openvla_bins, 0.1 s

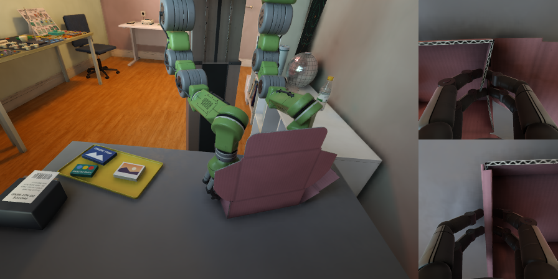R 37 167 664, -6 82 57, 97 -9 23, 11, tips 18 -14 143, 18 13 144, -18 13 144, -18 -13 143. L 261 132 721, -4 87 50, 98 -6 19, 0, tips 18 -2 140, 18 -15 143, -18 -7 139, -18 7 139. Base. Camera 541, 6 -82 -57

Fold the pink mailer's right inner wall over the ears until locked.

128 121 123 128 128 128 48 128 121 130 128 138 130 128 138 130 128 120 130 128 128 128 128 128 128 0 128 128 128 128 128 128 128 128 128 128 128 128 128 128 128
